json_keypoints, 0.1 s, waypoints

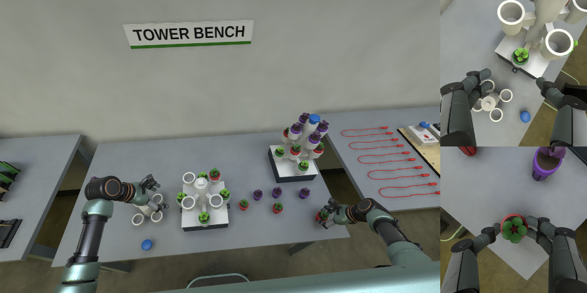R 366 -496 756, 25 24 -94, 70 -71 0, 39, tips 0 -28 145, 12 28 146, -12 28 147. L 451 199 928, 25 -43 -87, -87 -50 0, 76, tips 0 47 145, 12 -45 147, -12 -46 147. Base. Head -5 52. Camera 128 -8 1634, 61 -5 -79, -9 -100 0
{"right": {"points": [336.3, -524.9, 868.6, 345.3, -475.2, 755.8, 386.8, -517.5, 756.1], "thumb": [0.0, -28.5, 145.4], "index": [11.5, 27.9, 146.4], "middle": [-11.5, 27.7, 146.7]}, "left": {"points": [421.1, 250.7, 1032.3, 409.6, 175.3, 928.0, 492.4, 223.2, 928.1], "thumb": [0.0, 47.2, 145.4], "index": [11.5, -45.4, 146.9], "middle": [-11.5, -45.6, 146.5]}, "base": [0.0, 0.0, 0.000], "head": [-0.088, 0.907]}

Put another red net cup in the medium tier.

{"right": {"points": [337.8, -532.3, 884.7, 350.6, -486.4, 772.2, 382.8, -518.7, 772.0], "thumb": [0.0, -19.2, 142.7], "index": [11.5, 21.7, 145.0], "middle": [-11.5, 21.0, 145.5]}, "left": {"points": [421.3, 251.4, 1032.4, 408.9, 176.1, 928.1, 492.3, 223.1, 928.3], "thumb": [0.0, 47.5, 145.4], "index": [11.5, -45.8, 146.9], "middle": [-11.5, -45.5, 146.4]}, "base": [0.0, -0.1, 0.000]}
